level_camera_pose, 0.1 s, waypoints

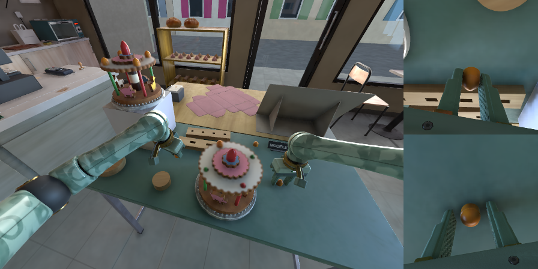R 313 522 308, 0 100 0, -100 0 1, 40. L -104 453 397, 18 94 30, -86 1 50, 21. Base. Head 0 41. Camera 537, 0 66 75, 100 0 0
R578631327500600500400500501040 L474613349518594530414501550021 B500500500 E500500

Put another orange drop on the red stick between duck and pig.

R578631327500600500400500501020 L474613349517594530414499550019 B500500499
